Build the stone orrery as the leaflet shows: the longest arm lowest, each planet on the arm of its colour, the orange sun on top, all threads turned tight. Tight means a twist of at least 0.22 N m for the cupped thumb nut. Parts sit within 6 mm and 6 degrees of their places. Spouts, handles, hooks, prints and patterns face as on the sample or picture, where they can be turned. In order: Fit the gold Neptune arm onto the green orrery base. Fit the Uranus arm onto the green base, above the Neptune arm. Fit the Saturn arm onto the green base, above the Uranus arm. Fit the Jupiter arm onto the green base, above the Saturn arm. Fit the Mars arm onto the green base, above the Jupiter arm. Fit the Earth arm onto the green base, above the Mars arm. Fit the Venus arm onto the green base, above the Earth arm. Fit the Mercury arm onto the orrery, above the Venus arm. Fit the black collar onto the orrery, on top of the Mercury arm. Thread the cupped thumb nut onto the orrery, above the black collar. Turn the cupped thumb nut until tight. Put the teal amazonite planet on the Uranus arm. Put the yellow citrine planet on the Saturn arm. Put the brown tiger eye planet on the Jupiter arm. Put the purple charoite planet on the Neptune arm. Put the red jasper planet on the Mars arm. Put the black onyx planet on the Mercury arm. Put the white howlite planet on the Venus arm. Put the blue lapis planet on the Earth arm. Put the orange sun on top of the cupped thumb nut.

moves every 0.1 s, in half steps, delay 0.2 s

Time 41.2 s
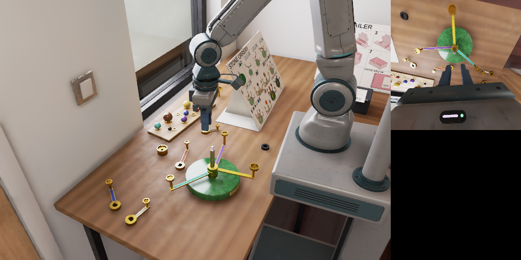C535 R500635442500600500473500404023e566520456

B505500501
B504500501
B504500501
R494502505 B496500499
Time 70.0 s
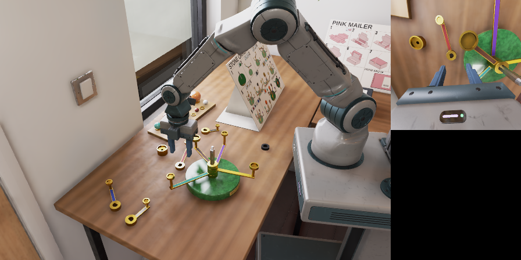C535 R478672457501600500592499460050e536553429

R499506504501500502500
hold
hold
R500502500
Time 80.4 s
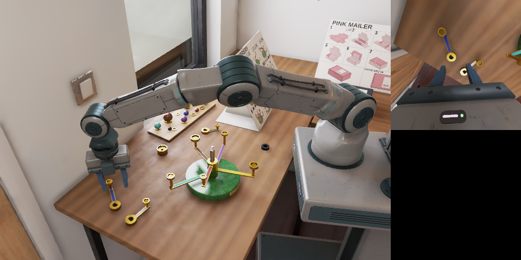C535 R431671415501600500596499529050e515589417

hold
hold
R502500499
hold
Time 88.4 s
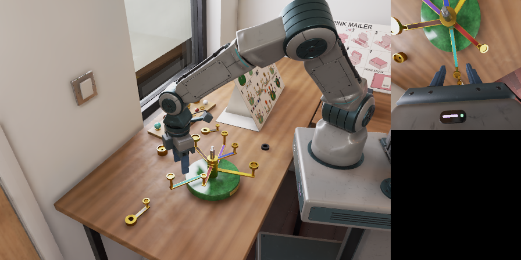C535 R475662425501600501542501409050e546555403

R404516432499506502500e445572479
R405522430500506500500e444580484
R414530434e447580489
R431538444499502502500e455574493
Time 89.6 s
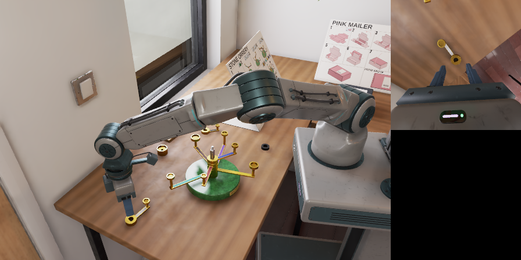C535 R444674401500600500537500407050e526585397

R500542500
R501556502
R501556502
R500544500
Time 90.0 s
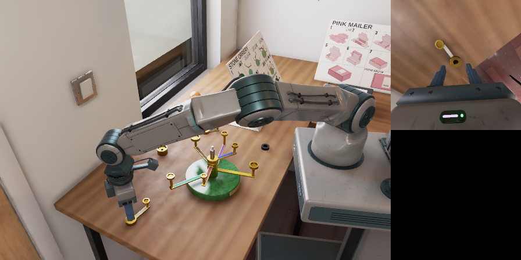C535 R444682401500600500537500407050e524589397

R500530500500500500500
R500518500
hold
R500502500
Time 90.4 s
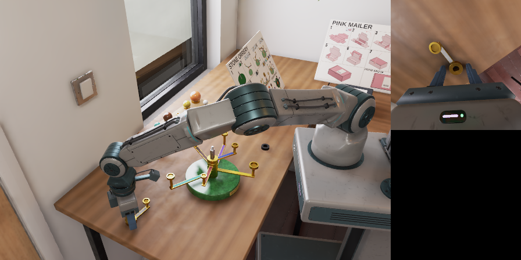C535 R444689401500600500537500407050e523592397

R500500500500500500460
R500500500500500500460
R500500500500500500467
hold
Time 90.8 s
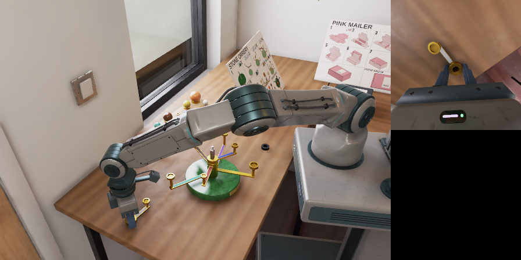C535 R443690401500600500537500407033e523593397

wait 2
R501486502
R502468501
R507442502500490500500e517466495
R512422507500478500500
R529408517500460500500
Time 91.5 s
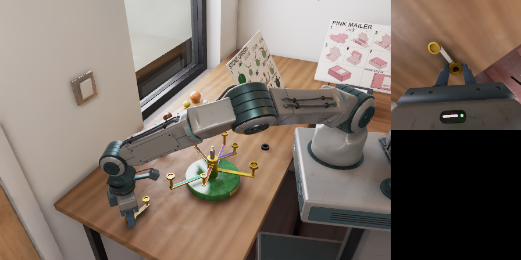C535 R444685401500600500538500407033e524589396

R545404530500444500500
R561412536500430500500
R569426542501422498500e555408529
R574440545501420498500e557414535
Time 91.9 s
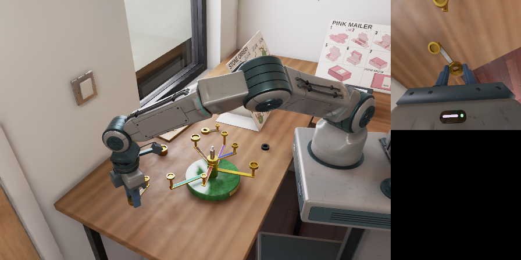C535 R451666405499600500566500425033e533569401

R577450548502418499500e559418542
R581458549502416499500e561422550
R584464550499416498500e560428555
R586470552499416498500
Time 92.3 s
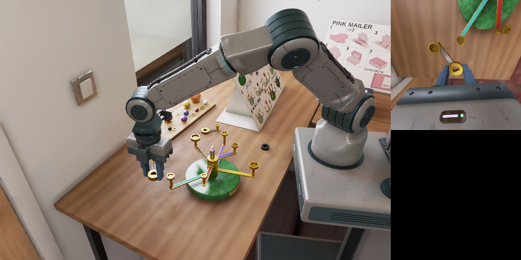C535 R467654415499600500597501476033e546551410

R589476555502418499500
R593482556502424499500
R595486556499432498500
R586494552499448498500
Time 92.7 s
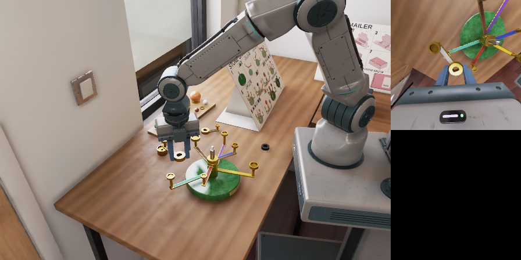C535 R486648427500600500593500536033e560538423

R572500545500464500500
R551506530500480500500
R532508519502492499500
R515506509
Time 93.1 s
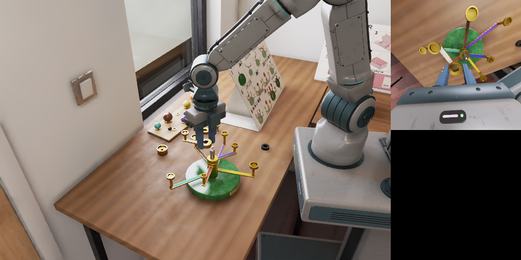C535 R503647437500600500575500566033e571532432

hold
hold
hold
R496508509
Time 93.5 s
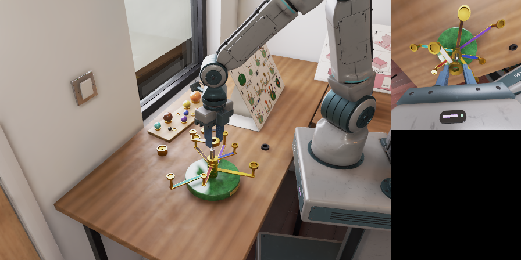C535 R506648439500600500574499567033e572531433

R494518516498498501500
R493528514
R496532509
R499528504e478510487
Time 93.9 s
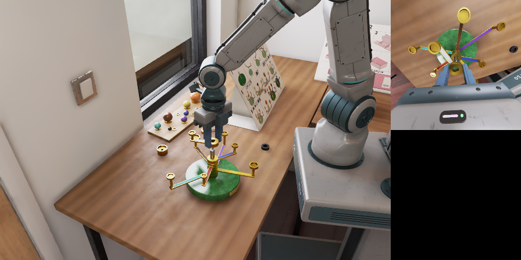C535 R505651441500600499574500568033e569533433

R501524502
R500524500
R500526500
R500530500
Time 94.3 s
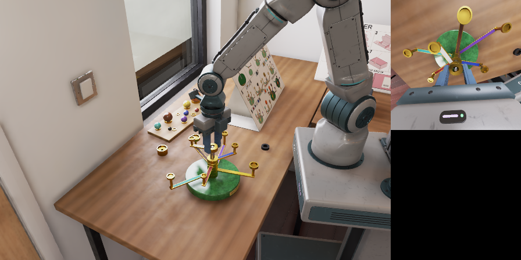C535 R505657442500600500574500568033e564535431

R500532500
R500526500
R501516502
R501506502
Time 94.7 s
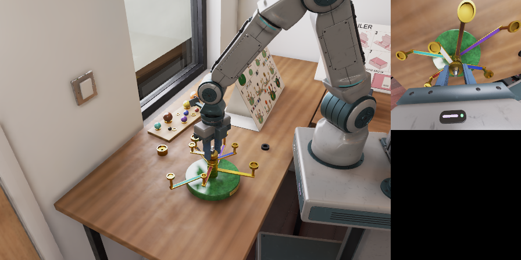C535 R505664441500600500574500568033e560537430

hold
hold
R500500500500500500512
hold
hold
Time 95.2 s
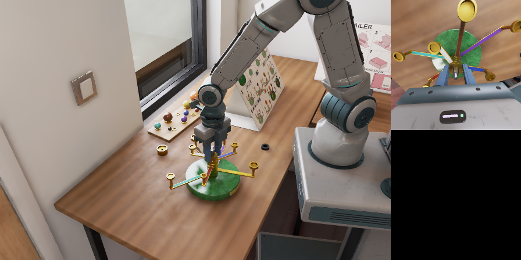C535 R505664442500600499574500568033e559537430

hold
R500494500
R500482500
R499462502500504500500
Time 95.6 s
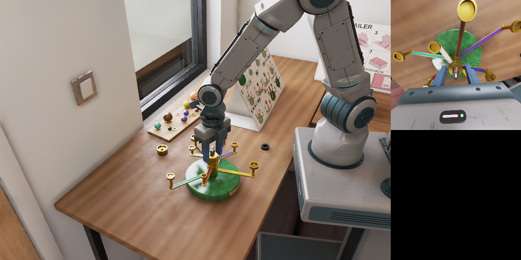C535 R505664442500600499574500568045e559537430

R498440507500514500500
R493430522500530500500
R488432549500548500500
R483454571499562498505e508498506
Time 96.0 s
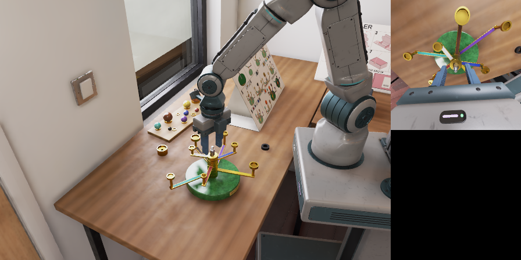C535 R504653444500600499581501559045e567533432

R483480585499574498500e481508499
R486504588502580499500
R490518587502582499500
R493528583500582500500
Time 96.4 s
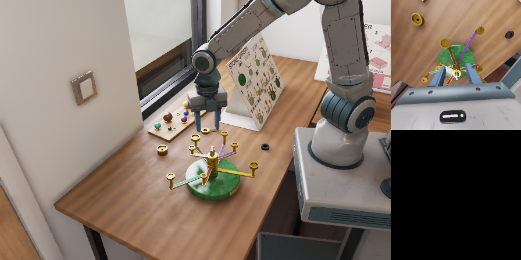C535 R500647460500600500599500511050e565534433

R494532578500582500500
R497534575500582500500e440532499
R499536575500582500500e438536500
R499540577502582499500e436540509
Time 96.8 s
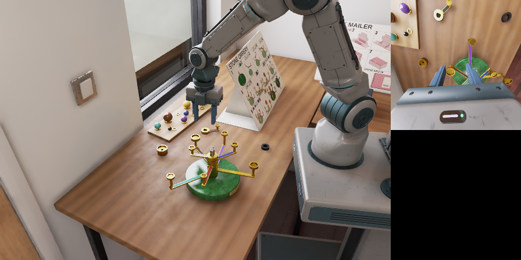C535 R499653477500600499587500451050e553540434

R500544579502582499500e436544517
R500546581500578500500e436550523
R502548580500572500500e436552531
R503548576500562500500e443550536
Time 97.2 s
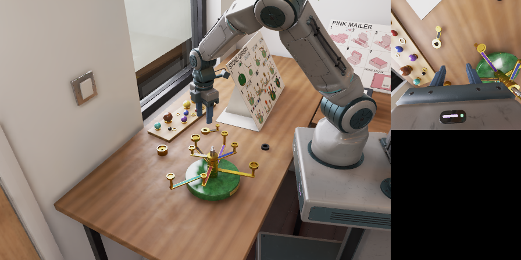C535 R499663494501600500544500410050e538550437

R503544567501548502500e454544537
R503534551501532502500
R502522532502518499500
R501514518502510499500
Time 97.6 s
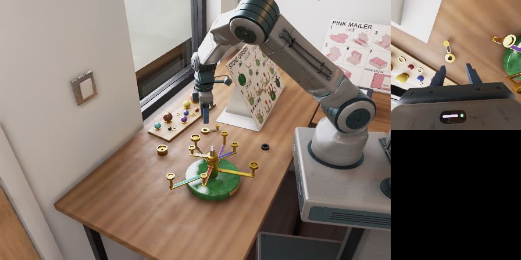C535 R500672509500600500508500400050e528560445

hold
R501500502
hold
hold
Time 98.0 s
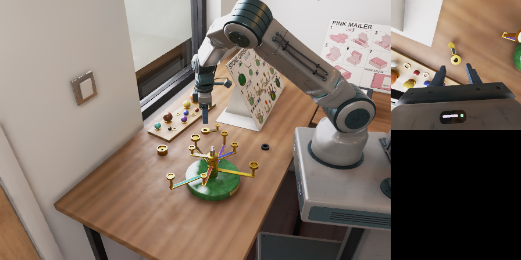C535 R500674511500600500503500400050e527561446

R500510500
R500522500500502500500
R500540500
R500554500500502500500
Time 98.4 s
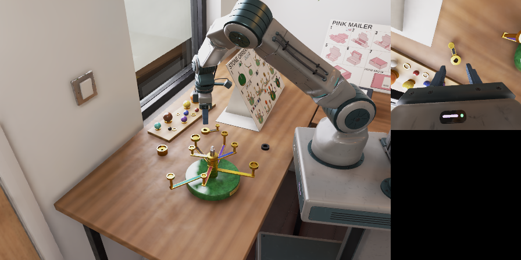C535 R500676511500600501503501400050e526562447

R502556499
R500546500
R500530500e487520505
R500516500
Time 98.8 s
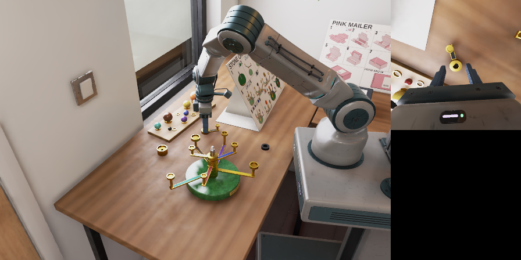C535 R500687511500600500502500400050e522568451

R499508498
R500502500
hold
R500500500500500500460
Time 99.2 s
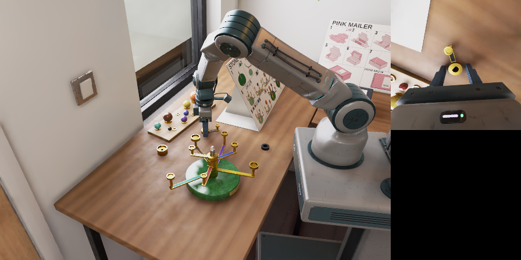C535 R500689511500600501502500400050e521570451

R500500500500500500460
R500500500500500500460
R500500500500500500490
R500500500500500500490
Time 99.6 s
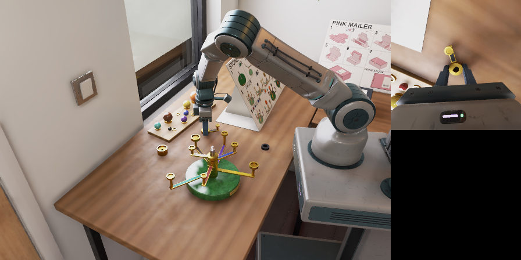C535 R500689511500600500502500400033e521570451

R500500500500500500490
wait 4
R500486500
R500472500500502500500
R501448496500508500500
R503428487500514500500
R504410468500528500500e535454443
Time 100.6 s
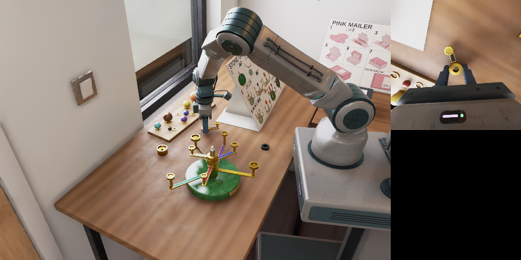C535 R500683511500600501499501400033e523566449

R505402449500544500500e540454423
R506410428500556500500e547458413
R508422413499562498500e550464408
R510438404498566499500e551474404
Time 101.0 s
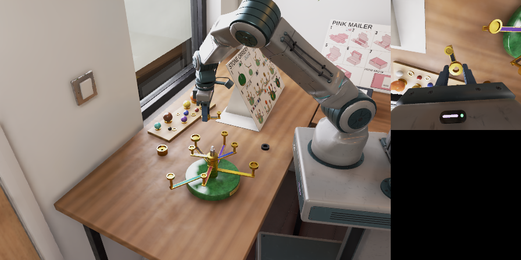C535 R501664500500600501470501405033e532556434

R509450399498568501500e551482402
R509460394500570500500e553492401
R510468390499568498500e557500400
R512478387499562498500e557508402
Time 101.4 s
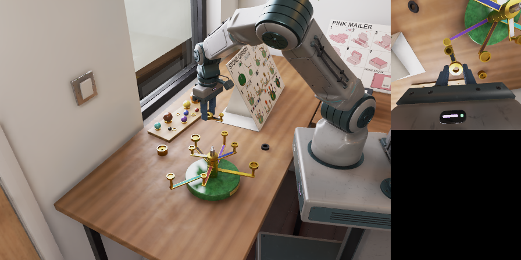C535 R503652479500600501428500431033e544551413

R510484388500554500500e558514406
R509492400500540500500e552516422
R507498417498528501500e544516441
R504504443498516501500
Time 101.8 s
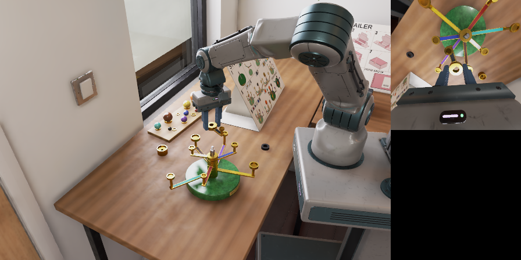C535 R505648455500600501407501464033e556554393

R503508466
R502506485
hold
hold
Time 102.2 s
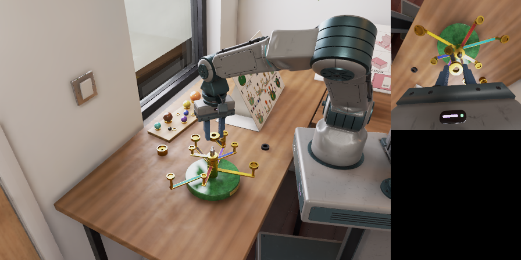C535 R506649447500600501404500470033e561556388

hold
R497502490
R492504479
R491512475
R492522477499502498500
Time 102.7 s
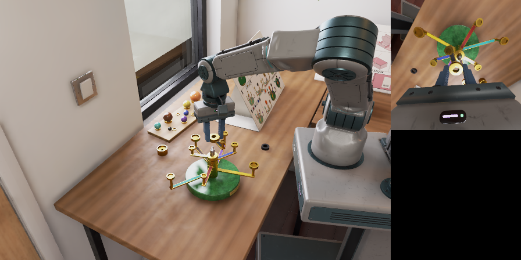C535 R505650445500600500405500470033e561556387

R496526486
R499524496
R501520502
R501520502
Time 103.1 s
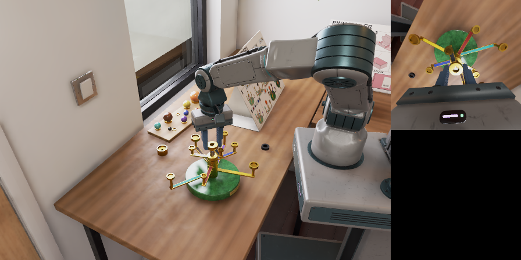C535 R504655441501600500404501471033e560559385

R500522500
R500524500e488512495
R500520500e490512494
R500512500e495506497
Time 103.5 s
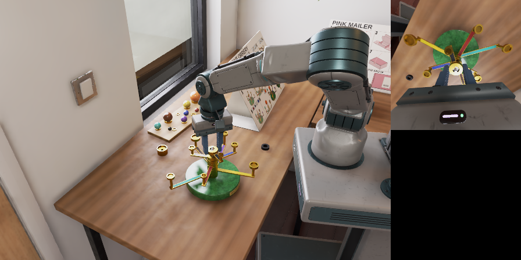C535 R504659442501600500404501471033e557560385

R500506500e498502499
Re499500498
R500500500
hold
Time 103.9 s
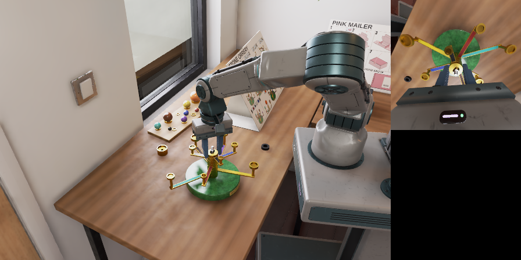C535 R504661442501600500404501471033e556561385

R500500500500500500512
hold
hold
hold
R500498500
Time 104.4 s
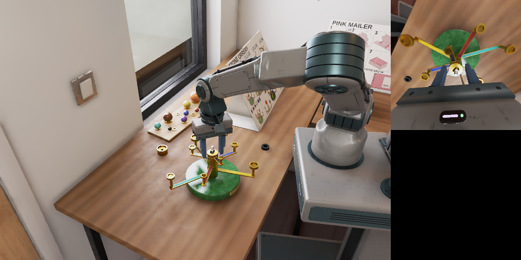C535 R504661442501600500404501471045e557561384

R500486500
R501470502
R509446510498498501500
R520434522498496499500e531466515
R547450544495494497500e522464529
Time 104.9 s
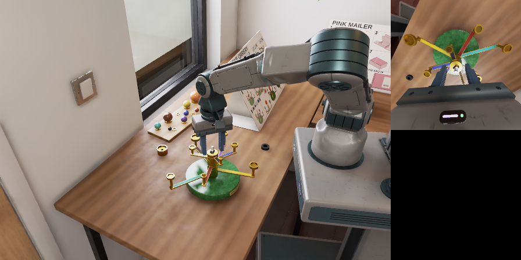C535 R505655442500600500404500470045e560558386

R571480564493492496500e509458549
R589510578488488493500e489456569
R597530580485484491500e472462582
R599544577483482492500e460470593
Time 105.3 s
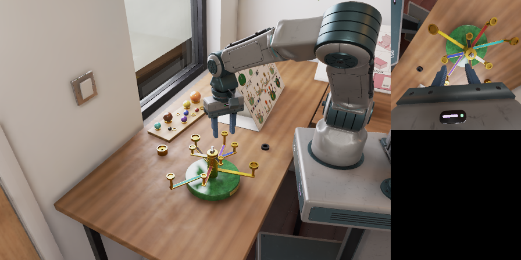C535 R519649455504600494407501464045e562549396

R598550574483482492500e450480600
R597554572485484491500e441494605
R593558571488486493500e435506606
R583558563491490496500e436518602
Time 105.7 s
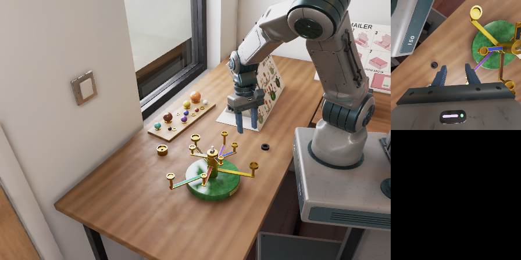C535 R540660471511598483412501453045e552544417

R570554554493494498500e441526592
R547544535
R524530521
R508516508
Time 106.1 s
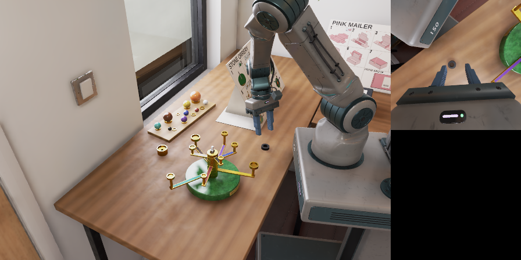C535 R554671482514597478414500448045e540549437

hold
R500500500
hold
R500502500
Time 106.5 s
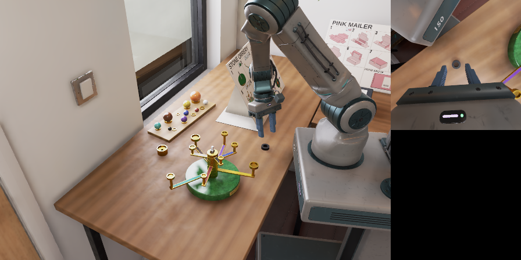C535 R555673483514597478415501448045e538550439

R500510500
R500522500
R500540500
R500554500
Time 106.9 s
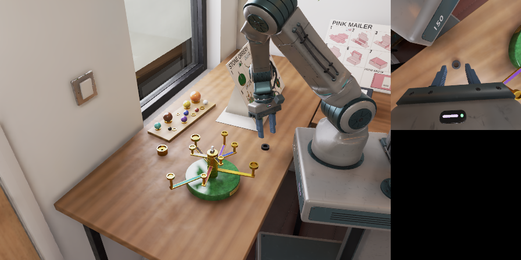C535 R555676483514597478414501448045e536551441

R501552502
R501544502e469532525
R500530500e477524514
R500518500
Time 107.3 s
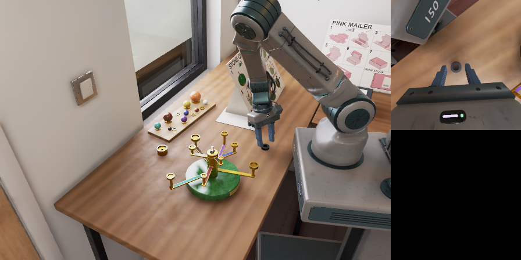C535 R556686483514597478414501448045e529559447

hold
R500502500
hold
R500500500500500500460
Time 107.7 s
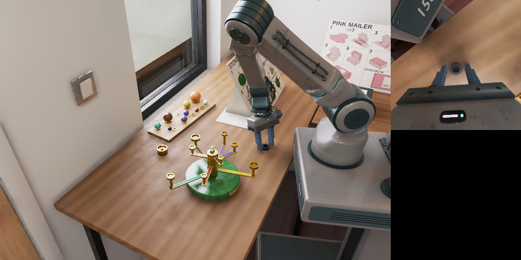C535 R556689483514597478414501448045e528561449

R500500500500500500460
R500500500500500500469
hold
hold
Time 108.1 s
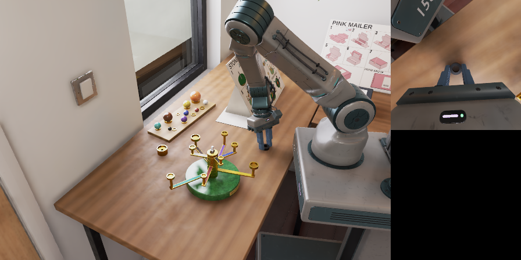C535 R555689483514597478415501448027e528561449

hold
R500488500
R500472500
R499448498500496500500
R492426494500492500500e552448445
R477408483500486500500e570440420
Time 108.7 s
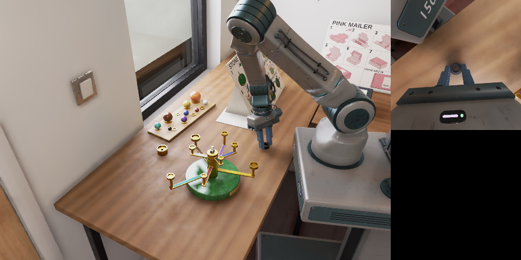C535 R555685483514597478415501448027e532556445

R462400473502478501500e583442408
R444408461502468501500
R427420451500462500500
R417436443500460500500
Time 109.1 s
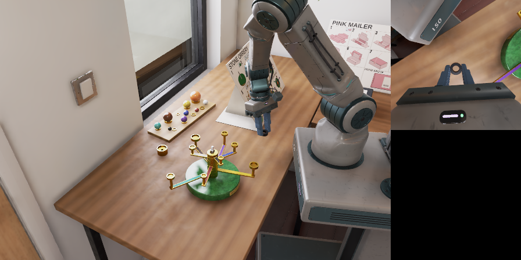C535 R549665479515597481422500437027e549544427

R410448439500458500500e541494444
R407460436500458500500e518506452
R404468434499460498500e504514460
R404478434498464499500e489518468
